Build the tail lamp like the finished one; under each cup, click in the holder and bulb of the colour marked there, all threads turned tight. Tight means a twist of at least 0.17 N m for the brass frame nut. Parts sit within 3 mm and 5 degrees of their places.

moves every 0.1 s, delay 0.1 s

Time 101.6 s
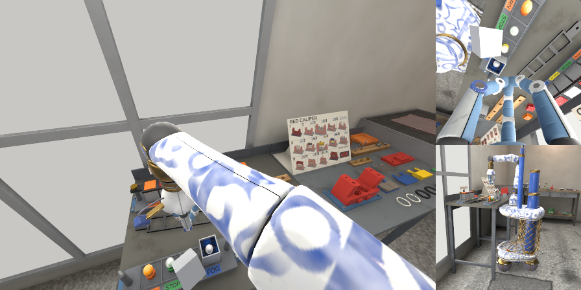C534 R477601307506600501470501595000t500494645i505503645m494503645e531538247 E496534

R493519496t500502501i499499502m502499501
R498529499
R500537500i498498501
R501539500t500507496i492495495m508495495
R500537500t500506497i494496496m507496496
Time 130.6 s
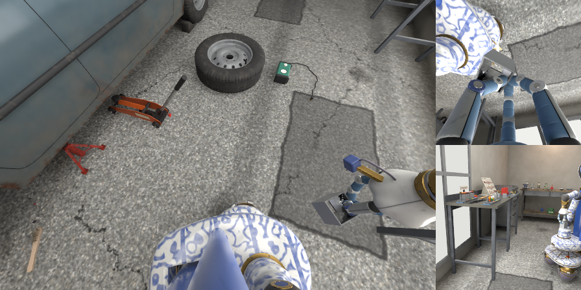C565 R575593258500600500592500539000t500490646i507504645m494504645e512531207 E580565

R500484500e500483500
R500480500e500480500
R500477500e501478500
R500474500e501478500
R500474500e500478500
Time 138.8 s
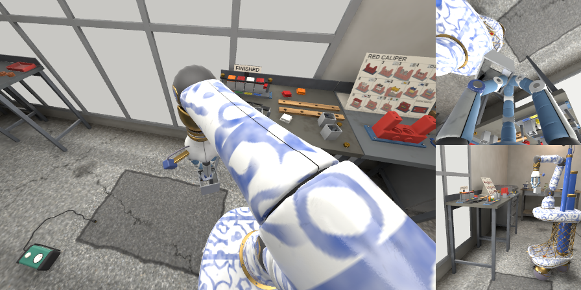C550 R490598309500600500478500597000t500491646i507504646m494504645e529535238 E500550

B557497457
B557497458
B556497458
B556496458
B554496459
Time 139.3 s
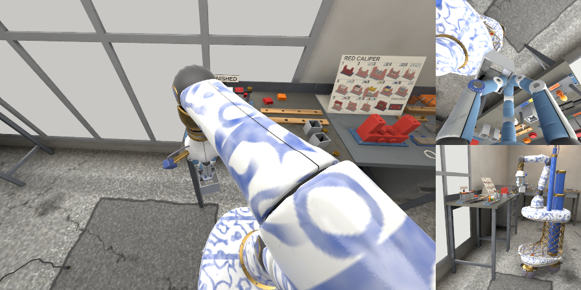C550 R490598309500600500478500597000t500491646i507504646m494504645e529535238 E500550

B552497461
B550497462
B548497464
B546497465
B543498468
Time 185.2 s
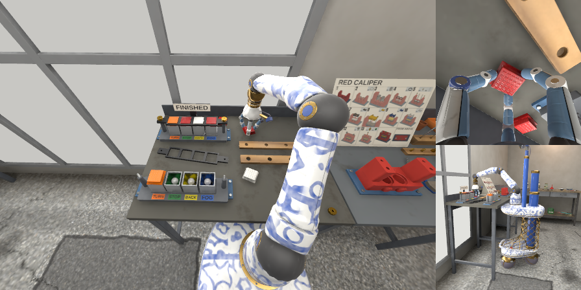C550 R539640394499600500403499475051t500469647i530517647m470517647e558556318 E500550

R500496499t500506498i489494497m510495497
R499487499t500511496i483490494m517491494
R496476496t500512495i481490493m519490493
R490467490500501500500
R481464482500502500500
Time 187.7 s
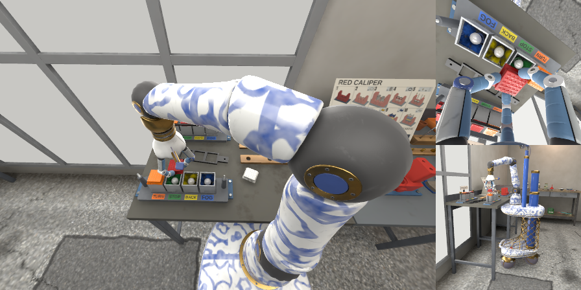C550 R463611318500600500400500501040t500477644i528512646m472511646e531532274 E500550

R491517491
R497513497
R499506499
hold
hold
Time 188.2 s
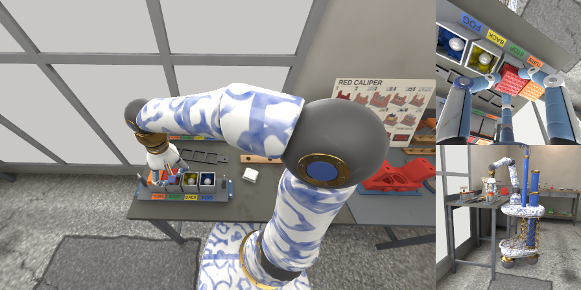C550 R460617315500600499400500502040t500477644i528512646m472511646e529533278 E500550

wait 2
R505502500500499507500
R508505500500498513500
R507506500501499511500
R502506501
R500506501
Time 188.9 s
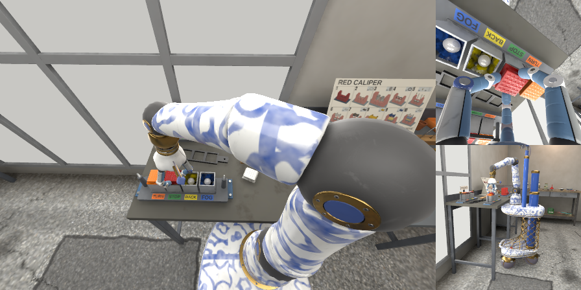C550 R461619315487599500401487500040t500477644i528512646m472511646e530532267 E500550

R500505500
hold
hold
R500501500500499500500t500504498i488496496m512496496
Rt500501499i496499499m504499499
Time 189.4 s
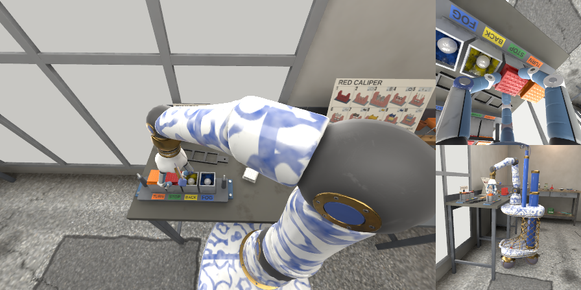C550 R461620315487599500401487500040t500477644i528512646m472511646e530532268 E500550

Rt500499500i501500500m499500500
Rt500499500i501501500m499501500
Rt500498500i502501500m499501500
R500499500t500497500i502501500m498502500
R500493500t500491501i504504500m496504500
R501486501t500484502i508507500m492508500
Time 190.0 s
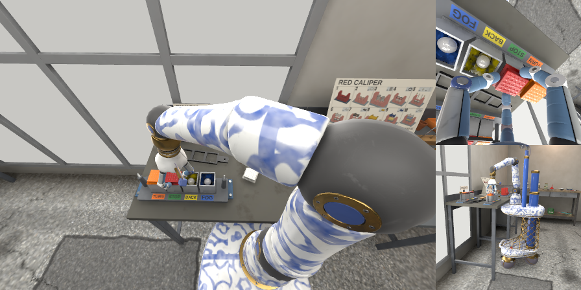C550 R461620315487599500401487499046t500474644i531513646m469513646e531532268 E500550

R505483504500501499500t500485502i507507500m493508500
R511486508500502499500t500490502
R521490515500504499500t500495501i501503500
R532494521500506498500
R541498524499508498500
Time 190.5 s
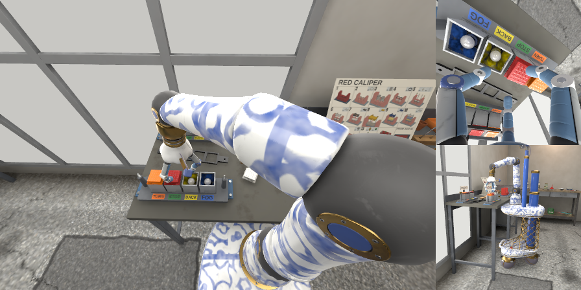C550 R467614320488599501401488503070t500457646i538521646m462521646e530531263 E500550

R547501525499510497500e497500491
R551505522500510497500e496500490
R552508517500510496500
R554509512500510497500
R554511509500510497500
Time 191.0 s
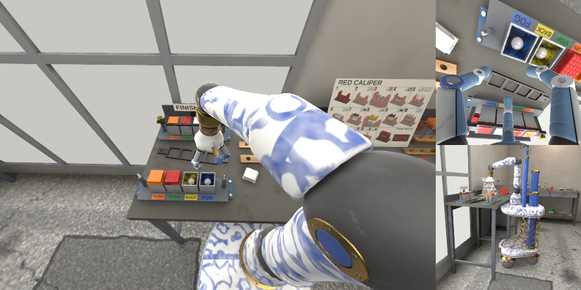C550 R493616331492600501402492520071t500457646i538521646m462521646e530532259 E500550

R554513504499509496500
R553515500499509496500
R551518495499509497500
R548520492499508497500
R540521491499507497500
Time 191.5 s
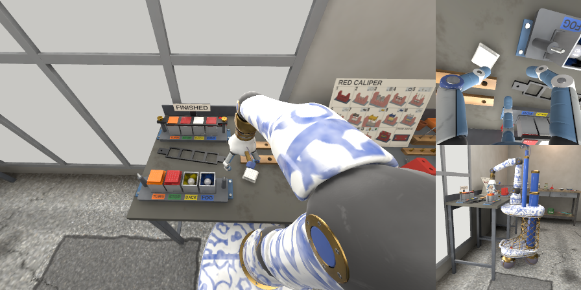C550 R520624332496600501407496536071t500457646i538521646m462521646e529532256 E500550

R532521492500506497500
R521519494
R511516497500502499500
R504510499
hold
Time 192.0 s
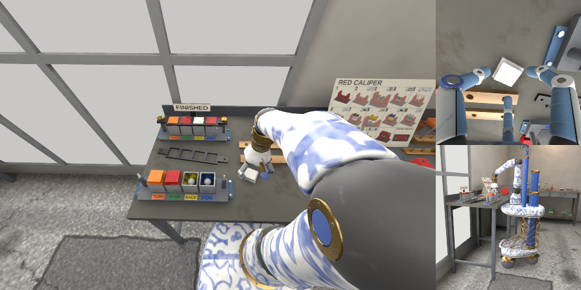C550 R533633329499600500410499544071t500457646i538521646m462521646e530532257 E500550

hold
hold
R500508501t500505500i496498500m504498500
R500515502500499499500
R500515502t500505500
R500511500t500505500i496498500m504498500
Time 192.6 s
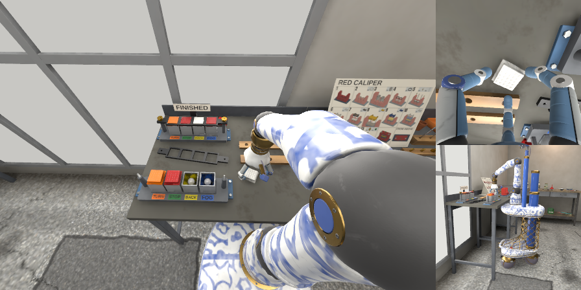C550 R533637329500600500410500543065t500460646i535520646m464520646e532531260 E500550

R500506499t500505500i496498500m504498500
R500503500t500505500m504498500
Rt500505500i496498500m504498500
Rt500505500m504498500
Rt500505500i496498500m504498500
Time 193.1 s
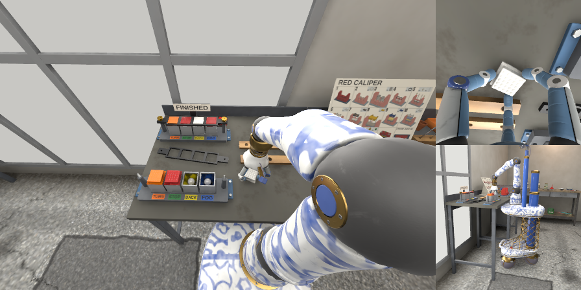C550 R533640329500600500410500543053t500467646i531518646m469517646e533531262 E500550

R500498500t500502500i501500500m500501500
R499491500t500504499i494497499m506497499
R497483501t500509497i487493496m512493496
R490474503500498500500t500512495i482490493m517490493
R480469506500496500500i483491494m517491494
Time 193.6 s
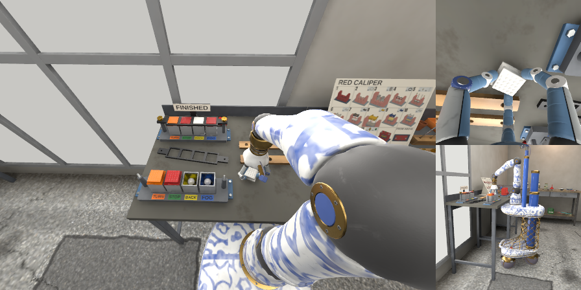C550 R532637329500600500410500543048t500472646i530516646m470516646e532531260 E500550

R468469508500494500500
R458471509500493500500t500505498e496501499
R453475506500491501500e497501503
R450478502500490501500e499500505
R450482496499490501500e501500505
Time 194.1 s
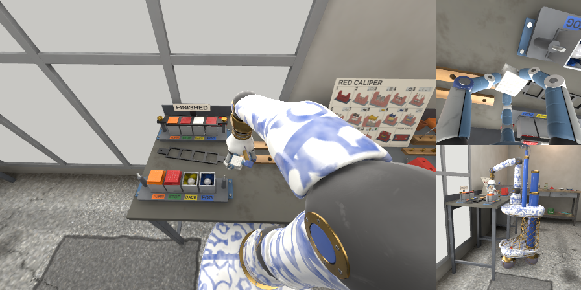C550 R515621333500600501405500532040t500477644i528513646m471513645e529532257 E500550

R449485491499490501500
R450488484500489501500m515495495
R452490478500489501500
R457494474500490501500
R463498474499491501500i485495495
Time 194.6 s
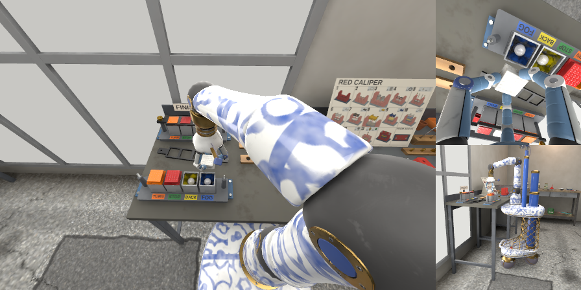C550 R489613326500600500401500514040t500477644i528513646m471513645e529532258 E500550

R470502476500493501500
R478505481500495500500
R488509488500497500500
R494511494
hold
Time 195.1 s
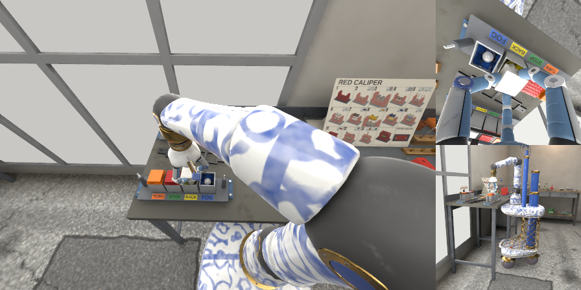C550 R475615315500600500400500503040t500477644i528513646m471513645e529532258 E500550

R500502499
hold
Rt500501500i484496495m516496495
Rt500501500i485496495
Rm515497495
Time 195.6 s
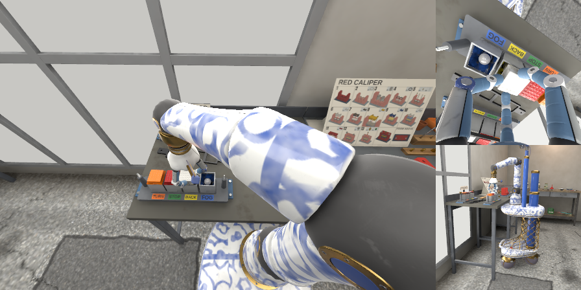C550 R474617314500600500400500502036t500482642i528511645m472510645e529532258 E500550

R501500500500499501500i485497495
R503500500500499503500
R505499500500500504500
R506499500501500505500
R506500500501499506500
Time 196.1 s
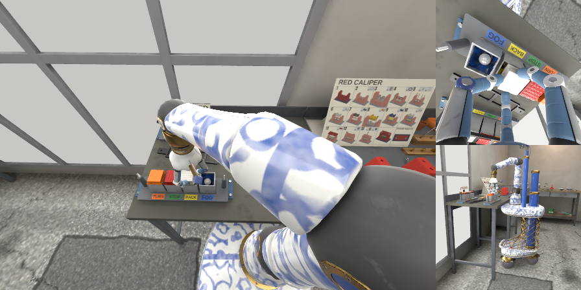C550 R476617314496600500400496502034t500482642i526509645m473510645e528532253 E500550

R506500499501499506500
R505500500501500504500
R503500500501500502500
hold
hold
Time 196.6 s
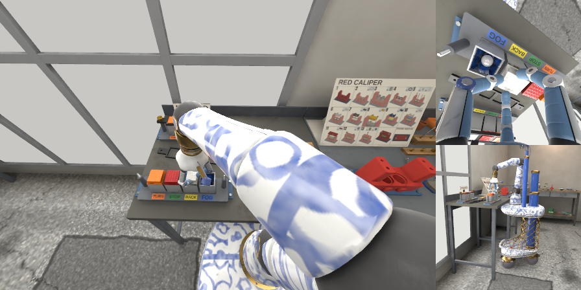C550 R478617315488599502401488501034t500482642i526509644m472510645e528533248 E500550

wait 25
R500500500
R500501500
R500503500500501500500
R500503499500502500500
R500503499500503500500
R500503499
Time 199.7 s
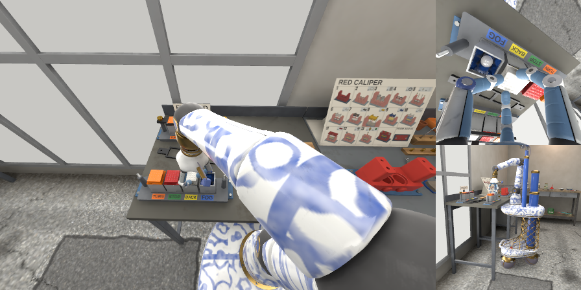C550 R478618314488599502401488503034t500482642i526509644m472510645e528533248 E500550

R500503500500502500500
hold
hold
R500501501
R500501502500500500500
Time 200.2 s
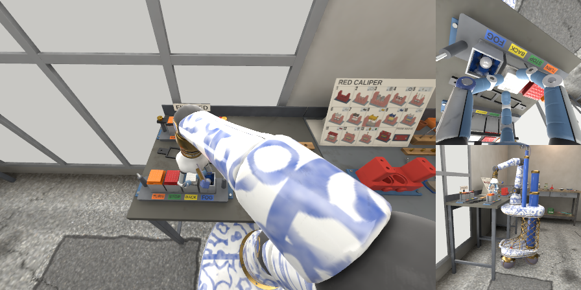C550 R477618314488599503401488505034t500482642i526509644m472510645e528533247 E500550

R500501501503500500500
R500502499506501500500e495504482
R500503497508501500500
R500502497507501500500
R500501498504501500500
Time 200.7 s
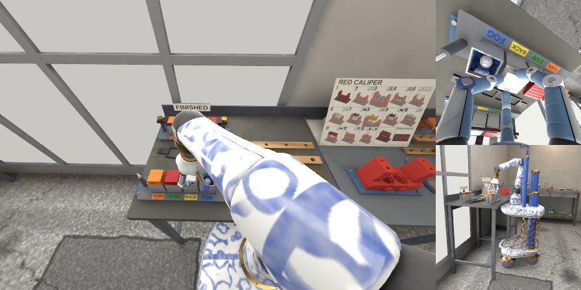C550 R477619315488599511401488505034t500482642i526509644m472510645e527534242 E500550

R500501500
hold
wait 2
R500501500500499500500i491498497m511497497
Ri497500499m504499499
Rt500499500i501500500m499500500
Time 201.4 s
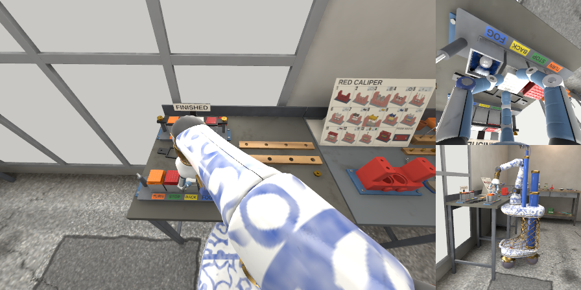C550 R477619314488598515401487505034t500482642i526509644m472510645e526535239 E500550

Rt500498500i501501500m499501500
Rt500498500i501501500m498501500
R500499500t500497500i502502500m497502500
R500491500t500492502i505504501m494505501
R501481500t500485503i507508501m492508501
R505469502500501500500t500485503i505507501m495507501
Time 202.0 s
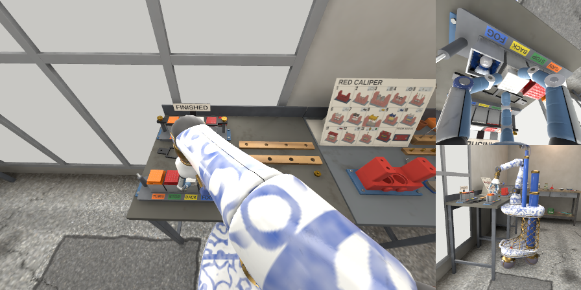C550 R477618314488598515401487505042t500478643i529511645m469512645e526535238 E500550

R510461504500503500500t500489502i502506501m499504501
R519456508499506500500t500494501i501503501m501502501
R528456512498509499500e496501496
R536461516498512498500
R540467519498515498500i500501500
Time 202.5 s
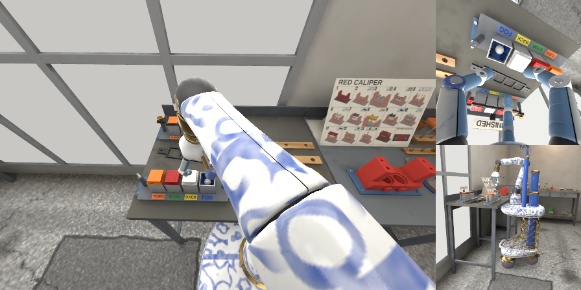C550 R485598317489598514402487512062t500461646i534519646m465519647e526536234 E500550

R543472523498517498500
R545476526498518498500
R543481529498519498500
R540485531498519499500
R536489533497519499500
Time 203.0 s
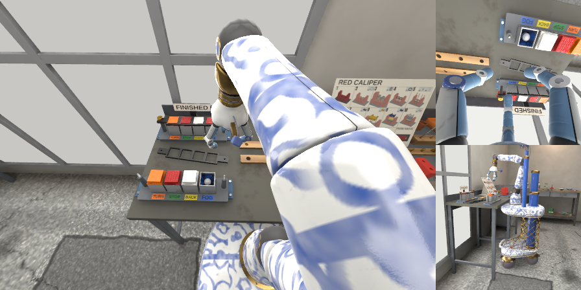C550 R506584329496599513409491541062t500461646i534520646m466519647e526534242 E500550

R532492534497520498500
R527495535498520498500
R522498536498519499500
R518501537498519500500
R513504539498519500500
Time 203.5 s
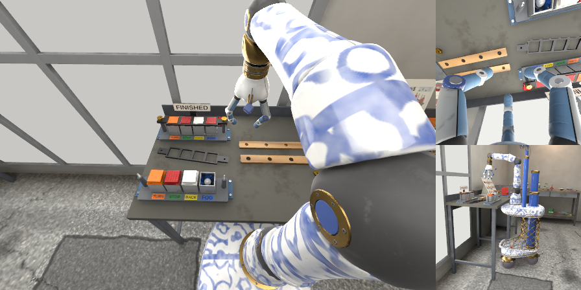C550 R522580347501600508429495570062t500461646i534520646m466519647e533531262 E500550

R508506540498519500500
R504509542498519500500
R499512543499519500500
R495515543499519500500
R490518545499519500500
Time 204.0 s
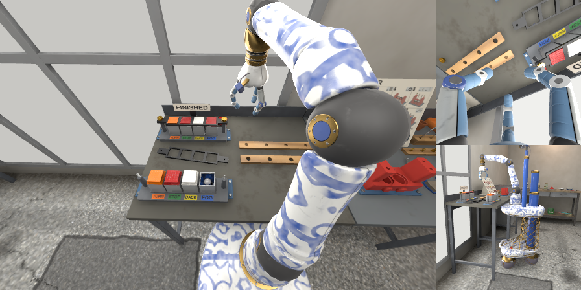C550 R526585370502600502460499592062t500461646i534520646m466519647e543538294 E500550

R486522546499519501500
R482526545499518501500
R480528543499517501500
R478532541499516501500
R478535538500514501500
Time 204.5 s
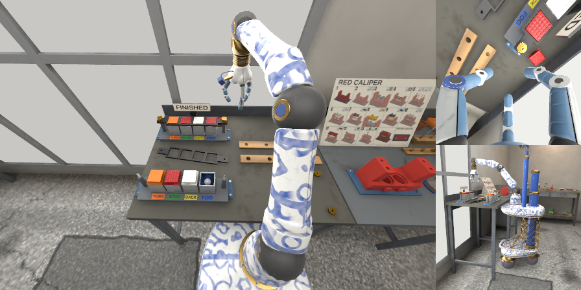C550 R518597393501600497493503600062t500461646i534520646m466519647e537556321 E500550

R478538534500512501500
R479541530500511501500
R482544526501509501500
R485544520501507501500
R491541513501504501500
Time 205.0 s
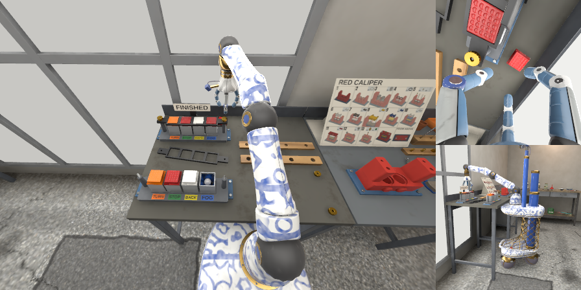C550 R508619409498600496513505599062t500461646i534520646m466519647e527577335 E500550

R494535508501502501500
R498525503
R499517502
R500509501500500500500
hold
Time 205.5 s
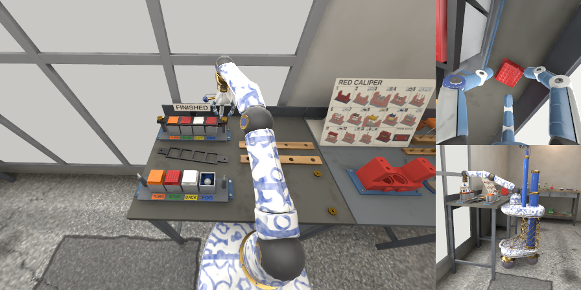C550 R505633412497600496516504599062t500461646i534520646m466519647e528578336 E500550

hold
hold
hold
R500507500t500502500i498499500m503499500
R500514500501500500500t500504500i496498500m505498500e508497500
R500515500
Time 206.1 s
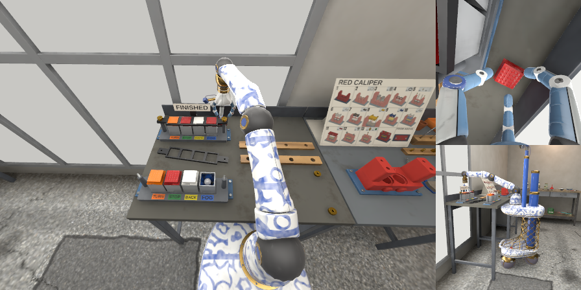C550 R505635412497600496516505599062t500461646i534520646m466519647e528578336 E500550

R500510500t500504500i496498500m504497500
R499506500t500504500i496498500m504497500
R500503500t500504501i500500501m501500500
Rt500504500i501501500m500501500
R500500500t500504500
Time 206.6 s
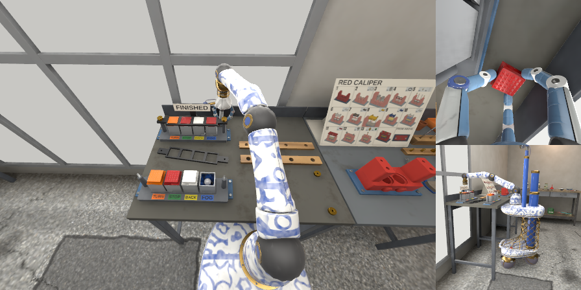C550 R505640412498600497516504599051t500468646i530517647m470516647e531578336 E500550

R502495500t500505500
R505488500t500502499i497498499m504498499
R511479500t500505498i490494497m510494497
R517474500t500509496i484491495m516491494
R520472499t500510496i483491494m517491494
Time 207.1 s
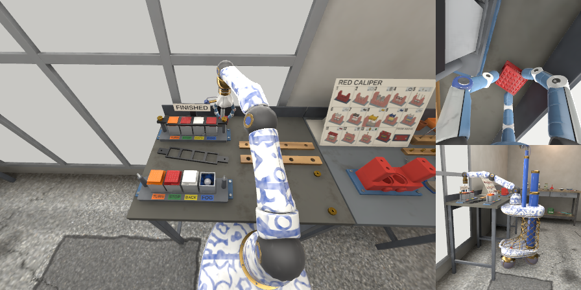C550 R507635412497600497516504599046t500473646i530516646m472515646e531577336 E500550

R519474499
R515477498m515496495
R510478496500499500500
R507474489500496500500
R505470482499492500500
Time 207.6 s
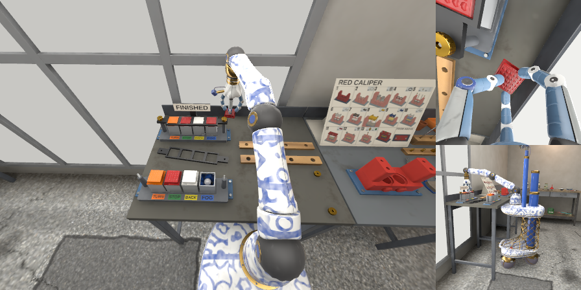C550 R516622411497600497516503599035t500483642i529511645m473509645e534575335 E500550

R502470472499487500500t500499500
R498474464499483500500
R495479460500482500500
R492484461500481500500
R491489462499481500500
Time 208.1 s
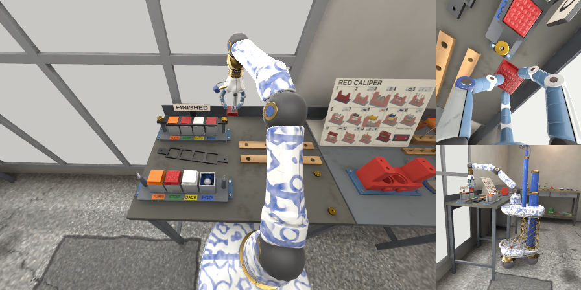C550 R516609396498600497492503600036t500482642i529511645m473509645e539556321 E500550

R490491462499481500500
R490493462499481500500
R489495462499481500500
R489497463499481500500e503484471
R489498463499481500500
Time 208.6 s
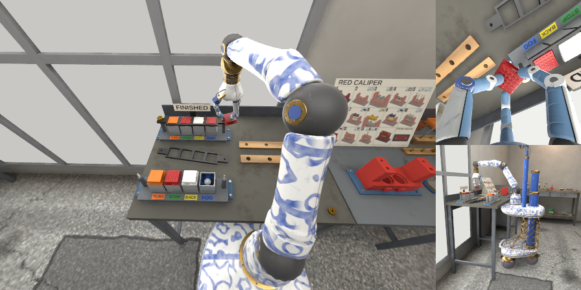C550 R510604374500600497455503589036t500482642i529511645m473509645e542541300 E500550

R489498463499481500500
R488499463499481500500
R488501464499481500500
R488502463499481500500
R487502463499481500500
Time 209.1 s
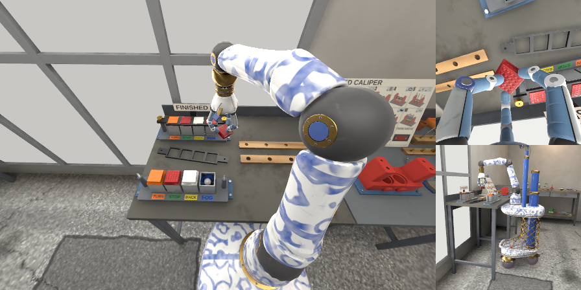C550 R504604355502600497427503568036t500482642i529511645m473509645e538534282 E500550

R487503463499481500500
R487504463499481500500
R487505464499481500500
R487506464499481500500
R487507464499481500500
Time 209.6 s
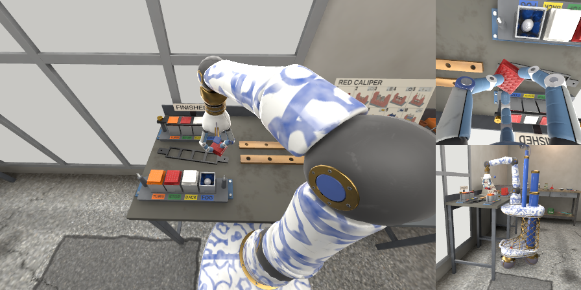C550 R498607338503600498410504543036t500482642i529511645m473509645e533532268 E500550

R487509463499481501500
R487511464499482500500
R488513468499484500500
R490515474500486500500
R494515484500491500500
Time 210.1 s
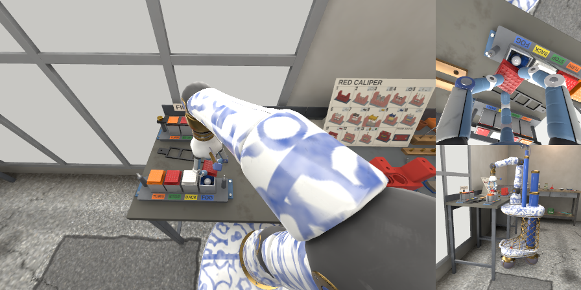C550 R491612319504600498401504511036t500482642i529511645m473509645e528532251 E500550

R497514492499496500500
R499509498
hold
R500500500500500501500
hold
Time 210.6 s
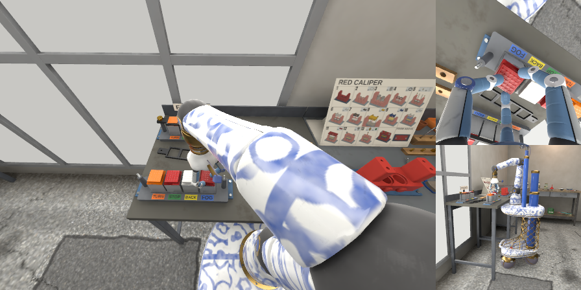C550 R489618314504600498400504502036t500482642i529511645m473509645e528533249 E500550

hold
R500500500500500498500
R500501501500499497500
R499502501500499495500e498499507
R498502501500499494500
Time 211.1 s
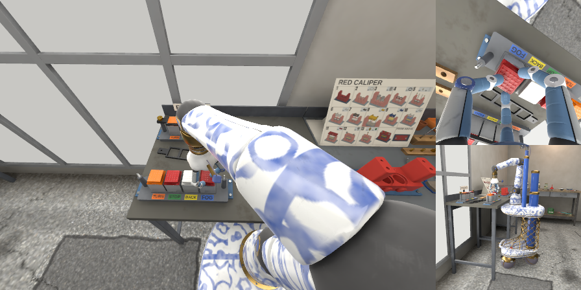C550 R489618315506600498400506502036t500482642i529511645m473509645e528532250 E500550

R497503500500499493500
R497503500500499493500
R497503500500499494500t500500501
R498502500500499495500
hold
